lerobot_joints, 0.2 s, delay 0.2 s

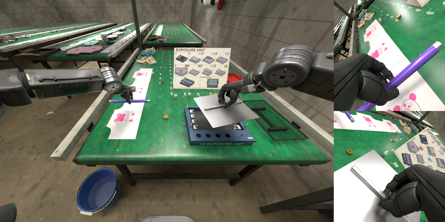R joints 133 66 -115 122 91 -64 36, 474 -223 201, 0 0 -100, 94 35 0, 3, tips 14 32 103, 18 48 103, 4 47 101, -9 34 56, -18 33 50. L joints 116 41 -122 94 75 -52 62, 619 199 106, 0 -1 -100, -100 -2 0, 9, tips 14 -31 104, 18 -53 104, 3 -52 103, -8 -34 56, -18 -33 50. Torso joints 595. Base. Head 0 42. Camera 138 -2 471, 74 0 -67, 0 -100 0
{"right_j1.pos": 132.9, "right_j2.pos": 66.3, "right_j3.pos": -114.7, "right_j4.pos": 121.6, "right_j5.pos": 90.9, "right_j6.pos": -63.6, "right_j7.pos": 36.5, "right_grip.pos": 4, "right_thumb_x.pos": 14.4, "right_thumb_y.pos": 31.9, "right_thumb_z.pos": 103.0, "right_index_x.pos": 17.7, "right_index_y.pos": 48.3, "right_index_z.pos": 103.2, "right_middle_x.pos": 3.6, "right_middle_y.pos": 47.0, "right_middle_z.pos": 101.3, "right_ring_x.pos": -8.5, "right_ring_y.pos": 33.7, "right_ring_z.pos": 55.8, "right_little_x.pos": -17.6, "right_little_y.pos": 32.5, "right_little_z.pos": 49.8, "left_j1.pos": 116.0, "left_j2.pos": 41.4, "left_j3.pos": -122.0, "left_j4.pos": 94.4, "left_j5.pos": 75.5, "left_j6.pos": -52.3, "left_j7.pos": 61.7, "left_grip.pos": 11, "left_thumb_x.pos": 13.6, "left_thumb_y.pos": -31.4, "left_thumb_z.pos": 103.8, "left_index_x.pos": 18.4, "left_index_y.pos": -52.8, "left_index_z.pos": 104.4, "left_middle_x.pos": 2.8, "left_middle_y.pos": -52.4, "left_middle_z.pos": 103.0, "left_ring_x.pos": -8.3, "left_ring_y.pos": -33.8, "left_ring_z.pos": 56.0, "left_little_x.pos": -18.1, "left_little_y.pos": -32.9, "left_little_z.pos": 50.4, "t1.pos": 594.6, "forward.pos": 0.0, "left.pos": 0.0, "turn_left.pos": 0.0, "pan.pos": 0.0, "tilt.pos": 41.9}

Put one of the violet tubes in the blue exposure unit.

{"right_j1.pos": 133.1, "right_j2.pos": 66.0, "right_j3.pos": -114.6, "right_j4.pos": 121.7, "right_j5.pos": 90.9, "right_j6.pos": -63.8, "right_j7.pos": 36.9, "right_grip.pos": 0, "right_thumb_x.pos": 15.1, "right_thumb_y.pos": 43.6, "right_thumb_z.pos": 98.3, "right_index_x.pos": 17.6, "right_index_y.pos": 41.3, "right_index_z.pos": 100.8, "right_middle_x.pos": 3.8, "right_middle_y.pos": 42.2, "right_middle_z.pos": 99.2, "right_ring_x.pos": -8.6, "right_ring_y.pos": 33.8, "right_ring_z.pos": 56.2, "right_little_x.pos": -17.8, "right_little_y.pos": 32.9, "right_little_z.pos": 49.6, "left_j1.pos": 116.0, "left_j2.pos": 41.7, "left_j3.pos": -122.0, "left_j4.pos": 94.5, "left_j5.pos": 75.5, "left_j6.pos": -52.2, "left_j7.pos": 61.6, "left_grip.pos": 0, "left_thumb_x.pos": 14.8, "left_thumb_y.pos": -49.2, "left_thumb_z.pos": 96.2, "left_index_x.pos": 17.7, "left_index_y.pos": -44.0, "left_index_z.pos": 101.5, "left_middle_x.pos": 3.4, "left_middle_y.pos": -45.0, "left_middle_z.pos": 99.5, "left_ring_x.pos": -8.4, "left_ring_y.pos": -33.9, "left_ring_z.pos": 55.4, "left_little_x.pos": -17.3, "left_little_y.pos": -32.3, "left_little_z.pos": 50.0, "t1.pos": 594.6, "forward.pos": 13.9, "left.pos": -76.5, "turn_left.pos": 0.0, "pan.pos": -0.1, "tilt.pos": 41.9}
